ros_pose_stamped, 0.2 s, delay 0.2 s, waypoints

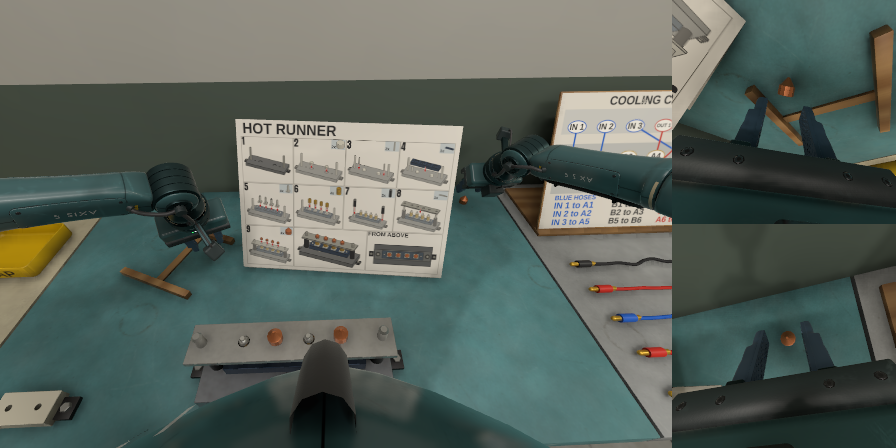R 675 -364 53, 59 0 -81, 1 -100 0, 39. L 513 259 52, 33 16 -93, -43 90 0, 39. Base. Camera 110 -3 505, 70 -2 -71, -3 -100 0
right_pose: {position: {x: 0.6755, y: -0.3639, z: 0.0531}, orientation: {x: -0.951, y: -0.004, z: -0.309, w: 0.001}}
right_gripper: {position: 0.0388}
left_pose: {position: {x: 0.5131, y: 0.2585, z: 0.0523}, orientation: {x: -0.218, y: 0.958, z: 0.043, w: 0.182}}
left_gripper: {position: 0.0390}
base: {forward: 0.0000, left: 0.0000, turn_left: 0.000}

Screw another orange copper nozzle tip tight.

right_pose: {position: {x: 0.6756, y: -0.3635, z: 0.0533}, orientation: {x: -0.951, y: -0.004, z: -0.309, w: 0.001}}
left_pose: {position: {x: 0.5131, y: 0.2584, z: 0.0521}, orientation: {x: -0.219, y: 0.958, z: 0.043, w: 0.182}}
base: {forward: -0.0002, left: 0.0000, turn_left: 0.000}
